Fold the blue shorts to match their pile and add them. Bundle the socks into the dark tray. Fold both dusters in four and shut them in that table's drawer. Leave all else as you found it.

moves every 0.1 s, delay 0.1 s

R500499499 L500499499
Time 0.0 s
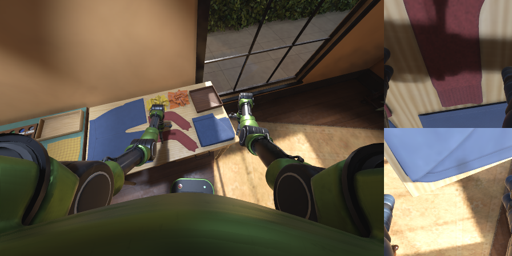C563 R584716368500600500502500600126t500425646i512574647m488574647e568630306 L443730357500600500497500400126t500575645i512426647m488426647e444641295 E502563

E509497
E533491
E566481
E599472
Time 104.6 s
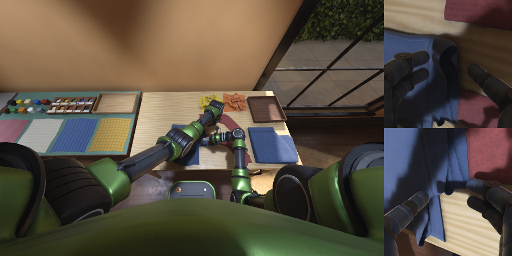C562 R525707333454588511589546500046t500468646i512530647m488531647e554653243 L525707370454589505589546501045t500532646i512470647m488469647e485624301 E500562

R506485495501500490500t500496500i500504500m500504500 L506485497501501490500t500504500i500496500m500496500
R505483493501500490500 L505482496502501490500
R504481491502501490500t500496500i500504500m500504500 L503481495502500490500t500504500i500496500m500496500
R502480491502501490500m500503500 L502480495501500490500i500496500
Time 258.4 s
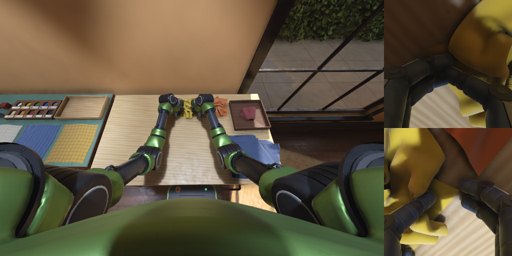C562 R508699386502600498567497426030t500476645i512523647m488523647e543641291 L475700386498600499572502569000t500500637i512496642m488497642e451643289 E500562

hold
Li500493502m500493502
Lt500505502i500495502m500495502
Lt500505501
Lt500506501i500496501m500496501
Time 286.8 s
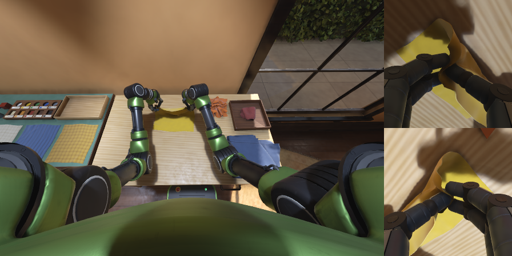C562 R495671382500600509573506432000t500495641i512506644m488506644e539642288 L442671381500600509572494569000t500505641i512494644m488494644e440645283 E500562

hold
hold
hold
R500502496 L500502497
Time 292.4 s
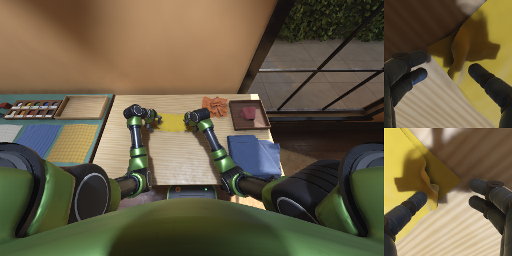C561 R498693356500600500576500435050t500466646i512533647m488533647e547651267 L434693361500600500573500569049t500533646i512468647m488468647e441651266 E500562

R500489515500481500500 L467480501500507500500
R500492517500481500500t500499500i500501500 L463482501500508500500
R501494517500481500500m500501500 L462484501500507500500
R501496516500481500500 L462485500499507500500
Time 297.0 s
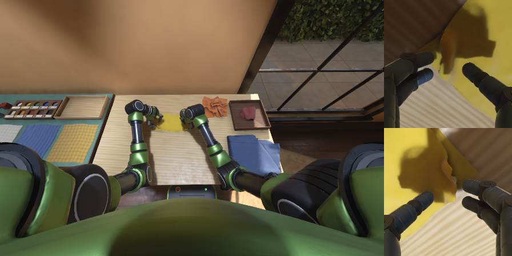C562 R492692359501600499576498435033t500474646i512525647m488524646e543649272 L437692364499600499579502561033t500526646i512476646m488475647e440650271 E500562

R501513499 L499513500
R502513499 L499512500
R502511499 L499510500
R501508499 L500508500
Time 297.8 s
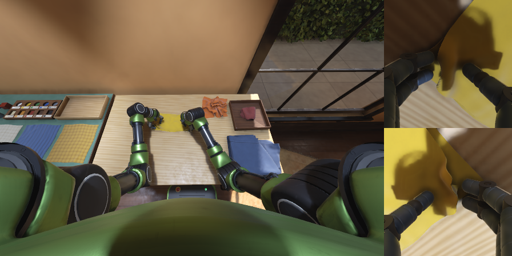C562 R492699359501600499576498435033t500474646i512525647m488524646e543649271 L436699365499600499579502561033t500526646i512476646m488475647e440650270 E500562

Rt500504499 Lt500496499i500502500
Rt500503500 Lt500497500i500502500
Rt500503499i500498500m500498500 Lt500496499i500502500m500502500
Rt500503500i500497500m500497500 L500499499t500497500i500504500m500504500
R501499499t500502500i500498500m500499500 Lt500497499i500502499m500502499
Rt500505499i500496499m500496499 Lt500499500i500503500m500503500
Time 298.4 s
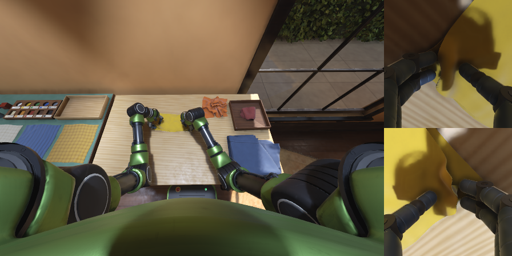C562 R492699359501600499576498435026t500479645i512521647m488521646e543649271 L436699365499600499579502562025t500521645i512479646m488479647e440650270 E500562

Rt500501500i500499500m500499500 Lt500498500
R501500499t500503499i500497499m500497499 Lt500495498i500504499m500504499
Rt500500501i500500501m500500501 Lt500492497i500506498m500506498
Rt500503499i500497499m500498499 Lt500492497m500506498
R501499499t500499501i500501501m500501501 L500499499t500495499
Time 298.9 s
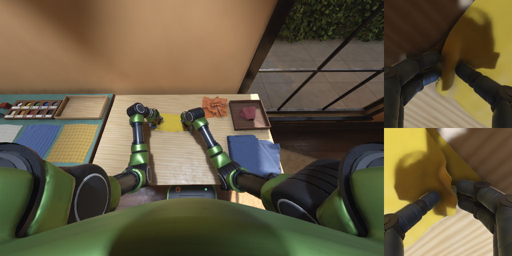C562 R492699359501600499576498435019t500482645i512518646m488518646e544649271 L436699365499600499579502562015t500516644i512484645m488484645e440650270 E500562

Rt500503499i500498499m500498499 Lt500497500i500503500
Rt500500501i500498501m500498501 L500499498t500498500m500502500
Rt500501500i500499500m500499500 Lt500498500i500502500m500502500
Rt500504499i500497499m500497499 Lt500498500i500502500m500502500
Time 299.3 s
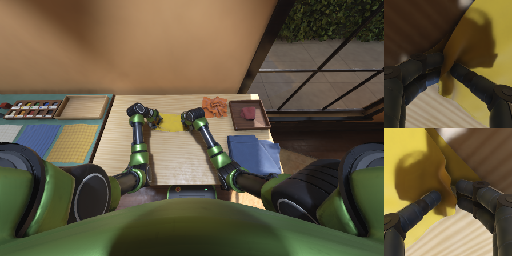C562 R492699359501600499576498435017t500484645i512517646m488518646e544649271 L436699365499600499579502562006t500511643i512487645m488487644e440650270 E500562

Rt500501500i500499500m500499500 Li500502500m500502500
Rt500503499i500497499m500497499 Lt500498500i500503500m500502500
R501499498t500503501i500497501m500497501 Lt500498500m500502500
Ri500496501m500497501 L500499499t500497500m500502500
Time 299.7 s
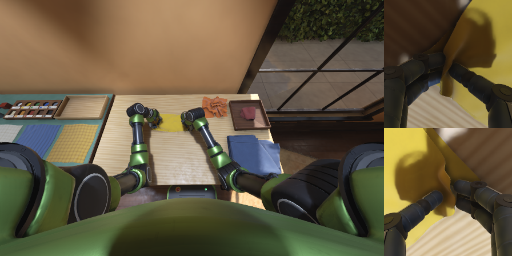C562 R492699359501600499576498435012t500486645i512515646m488515646e544649271 L436699364499600499579502562002t500509643i512489645m488490645e440650270 E500562

Rt500503501m500497501 Lt500497499i500503499m500502499
Rt500504500i500495500m500495500 Lm500503500
Rt500505500i500494500m500495500 Lt500497499i500503499
Rt500505500i500494500m500495500
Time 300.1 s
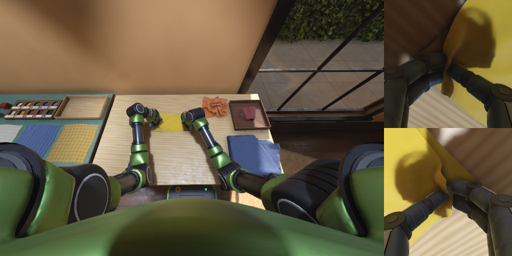C562 R493698359501600499576498435004t500490645i512510647m488511647e544649271 L436699364499600499579502562000t500507643i512491645m488491645e440650270 E500562

Rt500505500i500494500m500495500
Rt500505500i500494500m500495500 Li500503499m500503499
Rt500506500i500493499m500494500 Lt500497499
Rt500502499m500494499
Rt500504498i500495498m500497499
Rt500509496i500491496m500494497
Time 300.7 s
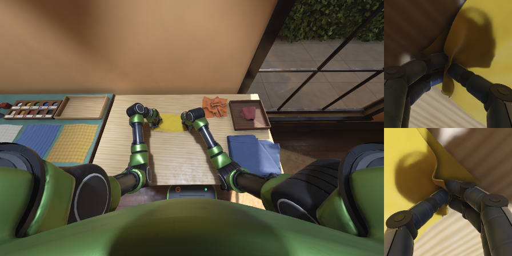C562 R493698359501600499576498435000t500492647i512506649m488506648e544649271 L436699364499600499579502562000t500508643i512492645m488492645e440650270 E500562

Rt500512495i500489495m500492496
Rt500514494i500489495m500491496
hold
hold
R501500499 L500499499
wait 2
R501499499 L500499499t500496499
R502499498 L500499498
hold
L499499498i500503500
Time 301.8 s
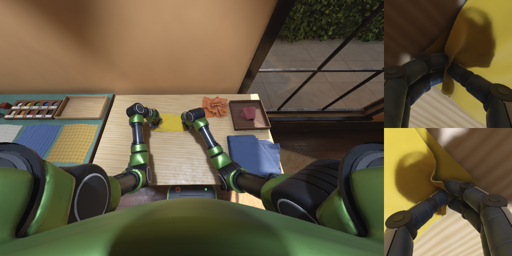C562 R493699359501600499576498435000t500493647i512505648m488506647e544649270 L436699364499600499579502562000t500507644i512492645m488491645e440650270 E500562

R501498499 L499498499m500504499
R501495499 L500495499
R501491499 L500491499t500496498i500504499
R501488499 L500488499t500495498
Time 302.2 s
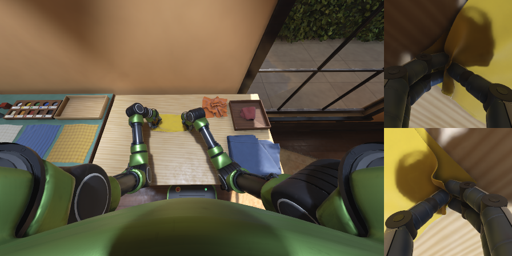C562 R493698358501600499576498435000t500493647i512505648m488506647e544649270 L435698364499600499579502562000t500507644i512492645m488492645e440650270 E500562

R501486499 L500486499
R501485499 L500485499
R500486499 L501486499m500504499
R500489499 L501489499
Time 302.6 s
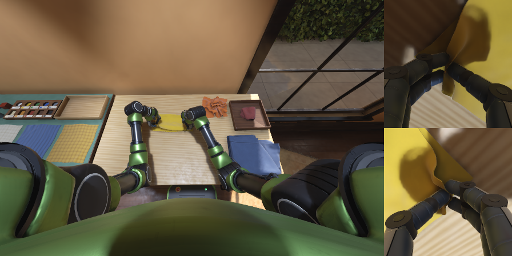C562 R493693358501600499576499435000t500493647i512505648m488506647e544649270 L435693364499600499579502562000t500507644i512493645m488492645e440650270 E500562

R500493499 L501493499
L500496499m500504498
hold
Lt500495498
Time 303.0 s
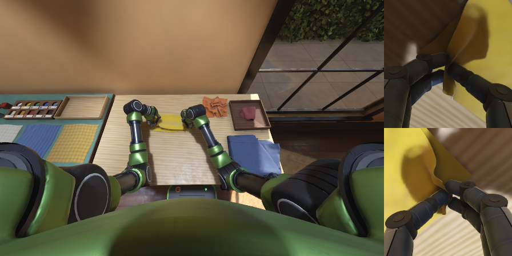C562 R493691358501600499576498435000t500493647i512505648m488506647e544649271 L435691364499600499579502561000t500507644i512493645m488492646e440650270 E500562

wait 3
Rt500512494m500492496
R501499499t500501498i500500498m500501499 Lt500504500i500496500m500496500
Rt500484499i500517499m500517500 Lt500518502i500483501m500483501
Rt500474499i500522498m500524499 Lt500526502i500476501m500476501
Rt500473499i500526499m500526499 Lt500523501i500478501m500478501
R501500499t500484500m500516500
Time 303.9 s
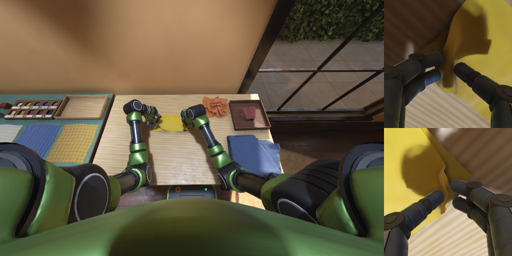C562 R493691358501600499576498435017t500482646i512516647m488517647e544649271 L435691364499600499579502562023t500521645i512480646m488480646e440650271 E500562

Ri500510500m500508500 Li500494500
Lm500498500
R501499499
R501499498 L500499498
hold
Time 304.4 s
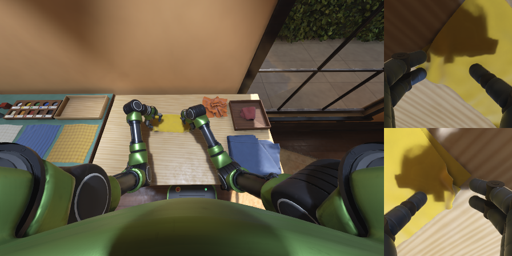C562 R493691358501600499576498435050t500466646i512533646m488533647e544649271 L435691364499600499579502562050t500534645i512467647m488467647e440650271 E500562

R502498498 L499498498
L499498498
R502498498
L499499498
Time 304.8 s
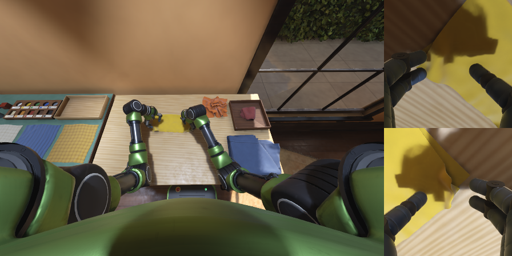C562 R494691358501600499576498435050t500466646i512533646m488533647e544649270 L435691364499600499579502561050t500534645i512467647m488467647e440650270 E500562

R502499498
L499498498
R502499498
hold
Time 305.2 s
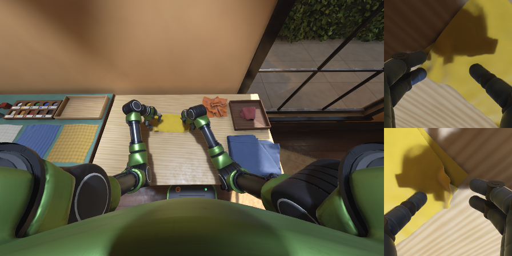C562 R494691358501600499576498435050t500466646i512533646m488533647e544649270 L434691363499600499579502561050t500534645i512467647m488467647e440650270 E500562

R502498498 L500498498
L499498498
hold
L500499499
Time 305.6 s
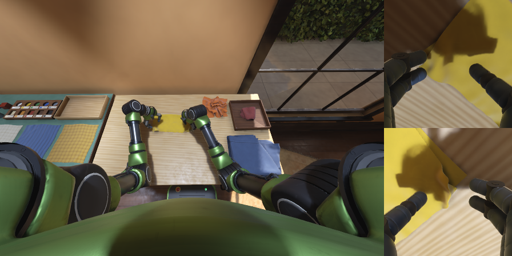C562 R494690357501600499576498435050t500466646i512533646m488533647e544650270 L434690363499600499579502562050t500534645i512467647m488467647e440650270 E500562

hold
hold
R501499501500497500500 L497497499
R501499504500493500500 L492494499501501500500
R502499508500488501500 L485490499
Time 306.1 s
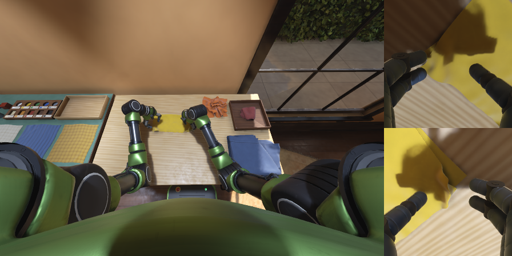C562 R495690358501600499577498436050t500466646i512533646m488533647e544650270 L433690363499600499579502561050t500534645i512467647m488467647e439650270 E500562

R502499510500484501500 L480488499501502500500
R502500511501482501500 L476487498500502500500
R502499511501481501500 L474487498500502499500
R501499511501481501500 L471487498500502499500
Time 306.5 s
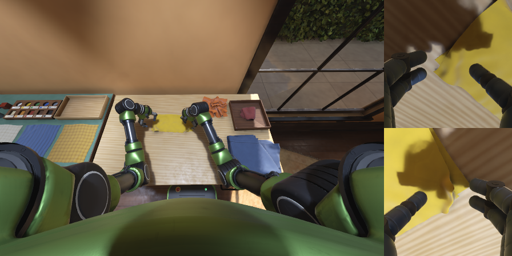C562 R495690361501600500587499451050t500466646i512533646m488533647e544648274 L426686363499600500580501560050t500534645i512467647m488467647e438649271 E500562

R501499511500481501500 L470488498500502500500
R501499511500482501500 L469490497500503500500
R501500510500484501500 L467491497
R501502510500486501500 L465491496500502500500
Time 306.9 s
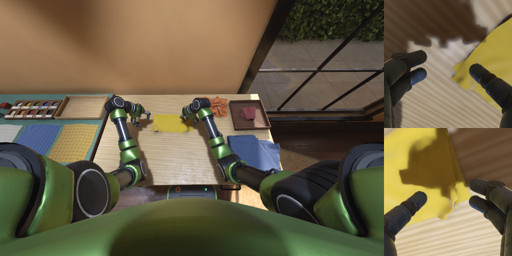C562 R495690365500600500596500472050t500466646i512533646m488533647e543646279 L416683362500600500582500558050t500534645i512467647m488467647e434648274 E500562

R501504511500487501500 L463492495500502500500
R500505511501487500500 L461492495500503500500
R500506510501488501500 L459493494
R500507507500488501500 L459493494500503500500
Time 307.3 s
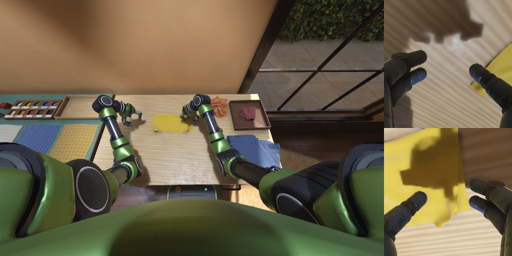C562 R495692369499600500599501488050t500466646i512533646m488533647e542644285 L403680361500600500583500555050t500534645i512467647m488467647e429646277 E500562

R501508505500489501500 L459494493
R501509503500492500500 L460493492
R501510500 L462494491500501501500
R501510499500498500500 L468494491
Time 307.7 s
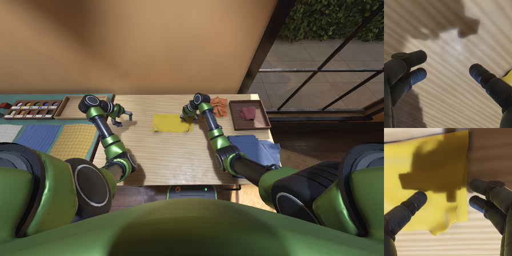C562 R495695371499600500600501499050t500466646i512533646m488533647e541642289 L388678359501600500585499553050t500534645i512467647m488467647e422644280 E500562

R501508499 L476496492
L486497495
L494498497
hold
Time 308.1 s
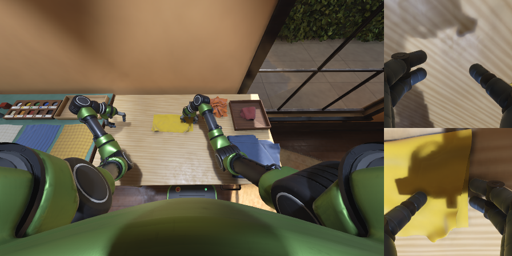C562 R495698371499600500600501500050t500466646i512533646m488533647e541642289 L380677357500600500585500553050t500534645i512467647m488467647e418642281 E500562

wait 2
R500502497
R500504496
R500505495
R501504495
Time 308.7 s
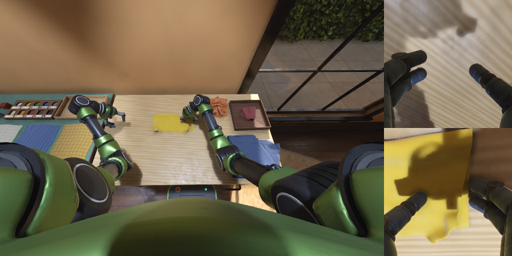C562 R495699371499600500600501500050t500466646i512533646m488533647e541642289 L380677357500600500585500553050t500534645i512467647m488467647e418642281 E500562

R501503496
hold
R501502498m500501500
Rt500499500
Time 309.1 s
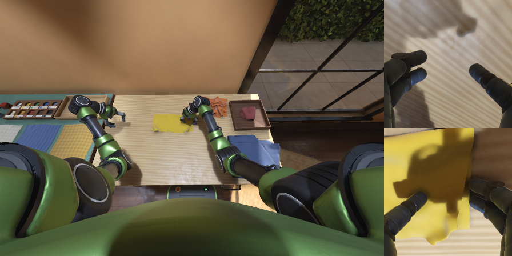C562 R495700370498600500600502500050t500466646i512533646m488533646e542643288 L380677357500600500585500553050t500534645i512467647m488467647e417642282 E500562

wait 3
Rt500500499
R500501498t500504499i500497500m500497500
R499501498t500508498i500494499m500494499
R498501498t500509499i500493499m500493499
R498501499t500511498i500491499m500490499
R498500499t500511498i500491499m500490499
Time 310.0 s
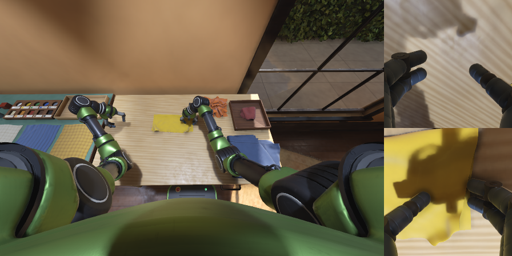C562 R494700370499600500600501500040t500472644i512529646m488529646e541643288 L380677357500600500585500553050t500534645i512467647m488467647e417642281 E500562

R499500499t500510498i500491499m500491499
R499500499t500508498i500491498m500492498
R499500499t500507499i500492499m500493499
R498499499
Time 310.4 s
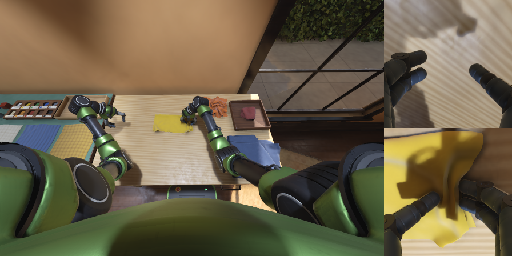C562 R494700370499600500600501500019t500483642i512520645m488519645e541642288 L380677357500600500585500553050t500534645i512467647m488467647e418642281 E500562

R498499499m500496500
R498499499t500503500i500497500m500496500
Rt500501501i500499500m500498500
R498499499t500501501i500498500
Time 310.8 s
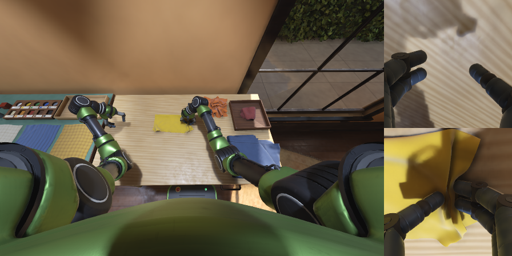C562 R493700370499600500600501500010t500488642i512514644m488514644e541642288 L380677357500600500585500553050t500534645i512467647m488467647e418642281 E500562

Rt500503500i500496500m500497500
R498500499t500504499
Rt500505498i500495499m500495499
R499500499t500504499
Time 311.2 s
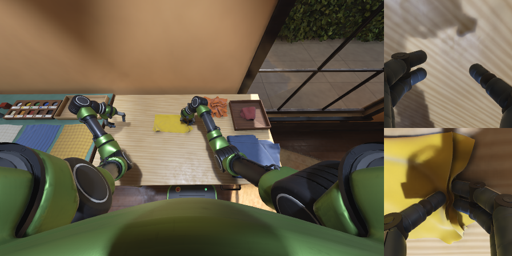C562 R492700370499600500600501500005t500490642i512512645m488512644e540642288 L380677357500600500585500553050t500534645i512467647m488467647e418642281 E500562

Rt500501501i500498500m500498500
Rt500498502i500500501m500501501
Rt500497502i500501501
Rt500497502m500501501
Rt500497502
Ri500501501m500502502
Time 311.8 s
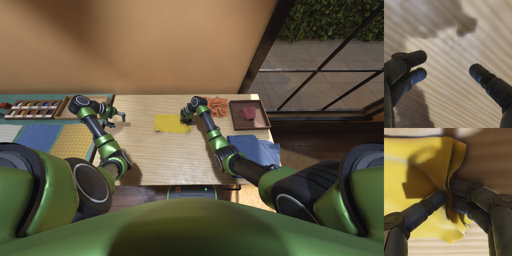C562 R491700370499600500600501500005t500490644i512512645m488511645e540642289 L380677357500600500585500553050t500534645i512467647m488467647e418642281 E500562

R500500499t500501500i500498500m500499500
R500499499t500507497i500494498m500494498
Rt500512494i500489496m500490496
R501498499
R501495499i500491497m500492497
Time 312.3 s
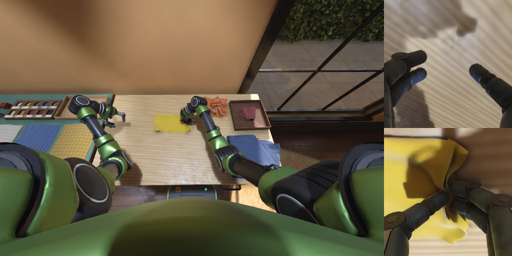C562 R491700370499600500600501500000t500493642i512509645m488508645e540642288 L380677357500600500585500553050t500534645i512467647m488467647e418642281 E500562

R500491499t500509496
R497484500500500499500
R493477500
R489472500501500499500m500492497
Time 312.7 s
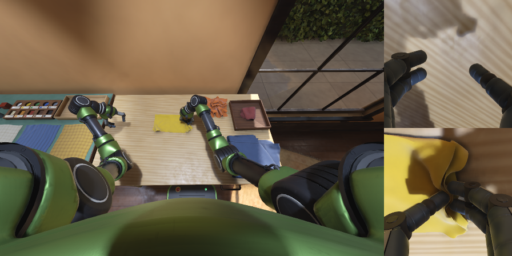C562 R491696370499600500600501500000t500493642i512508645m488508644e540642289 L380677357500600500585500553050t500534645i512467647m488467647e417642281 E500562

R485470500501500498500
R481472499501500498500
R477474499501500497500t500510496
R473478499
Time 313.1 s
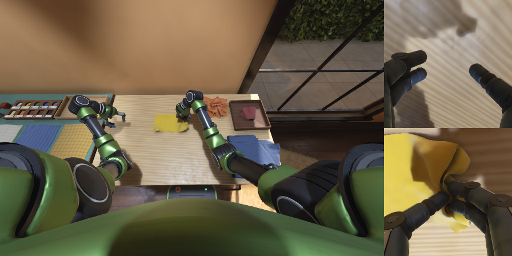C562 R485687370501600501600499500000t500493642i512508645m488507645e537641290 L380677357500600500585500553050t500534645i512467647m488467647e418642281 E500562

R471481499501500498500
R470486498501500498500
R468488499502500498500i500491496
R467491499501500498500
